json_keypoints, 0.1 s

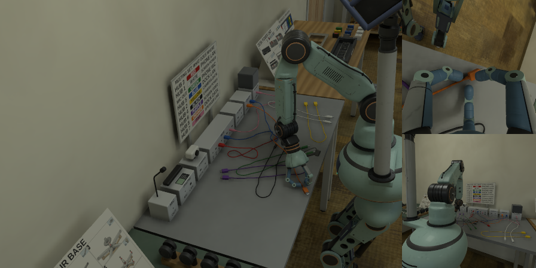R 193 161 818, -42 31 -86, 18 95 25, 25, tips 0 -21 133, 18 10 133, -18 10 133. Base. Camera -65 1486 1977, 40 -73 -55, -90 -42 -9
{"arm": {"points": [243.1, 124.2, 921.0, 189.1, 139.6, 812.6, 197.3, 182.4, 824.0], "thumb": [0.0, -20.7, 132.5], "index": [17.7, 10.3, 132.6], "middle": [-17.7, 10.1, 132.6]}, "base": [0.0, 0.0, 0.000]}

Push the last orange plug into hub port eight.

{"arm": {"points": [240.0, 125.3, 912.6, 186.2, 140.5, 804.1, 194.4, 183.8, 815.6], "thumb": [0.0, -21.0, 132.5], "middle": [-18.1, 9.8, 132.5]}}
